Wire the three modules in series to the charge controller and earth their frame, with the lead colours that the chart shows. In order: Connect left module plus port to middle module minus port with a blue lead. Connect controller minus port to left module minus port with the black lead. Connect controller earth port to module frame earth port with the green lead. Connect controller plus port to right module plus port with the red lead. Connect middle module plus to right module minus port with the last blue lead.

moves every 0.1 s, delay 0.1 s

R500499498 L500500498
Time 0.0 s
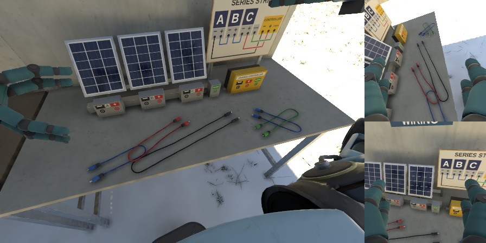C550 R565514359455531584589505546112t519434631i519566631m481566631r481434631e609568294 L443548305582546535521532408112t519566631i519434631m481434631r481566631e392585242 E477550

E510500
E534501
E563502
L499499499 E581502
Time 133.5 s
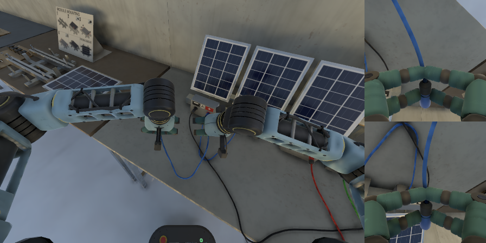C550 R522602328478585548403479492000t519496606i519505606m481513608r481488607e605577280 L482602328487593534401486499000t519504606i519495606m481488607r481512607e414556300 E500551

hold
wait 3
R499499499 L499500498
hold
hold
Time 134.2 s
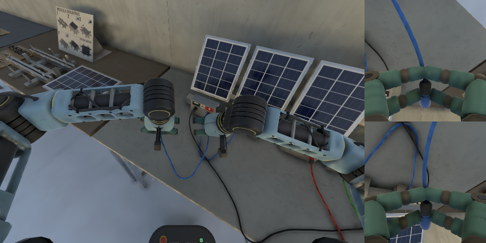C550 R522602328478585548403479491000t519496606i519505606m481513608r481488607e605577281 L482602328487593534401487499000t519504606i519495606m481488607r481512607e414556299 E500551

hold
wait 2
B500499498
B500499496
B500498495
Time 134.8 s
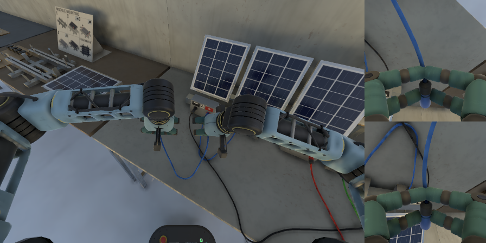C550 R522602328478585548402480491000t519496606i519505606m481513608r481488607e605577281 L482602328487593534401487499000t519504606i519495606m481488607r481512607e413556299 E500551

B500498494
B500498493
B500498492
B500497491
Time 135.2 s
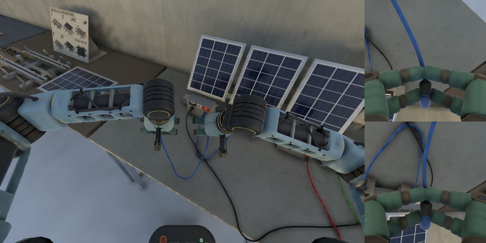C550 R522602328478585548403479491000t519496606i519505606m481513608r481488607e604577281 L482602328487593534401487499000t519504606i519495606m481488607r481512607e413556299 E500551

B500496489
B500496488
B500496487
B500495486
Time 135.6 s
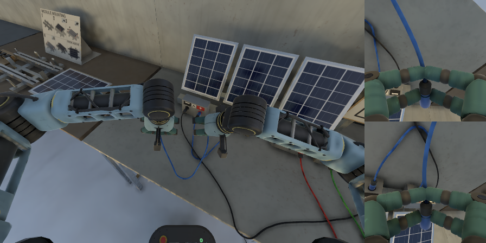C550 R522602328478585548403479491000t519496606i519505606m481513608r481488607e605577281 L482602328487593534401487499000t519504606i519495606m481488607r481512607e414556299 E500551

B500495485
B500495485
B500495484
B500495484
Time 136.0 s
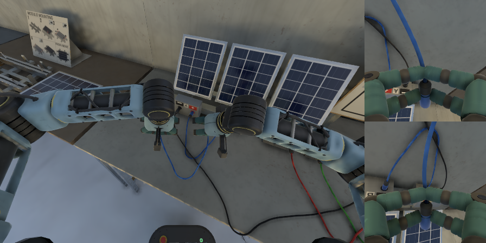C550 R522602328478585548403479491000t519496606i519505606m481513608r481488607e604577281 L482602328487593534401487499000t519504606i519495606m481488607r481512607e413556299 E500551

B500495483
B500494483
B500494482
B500494482
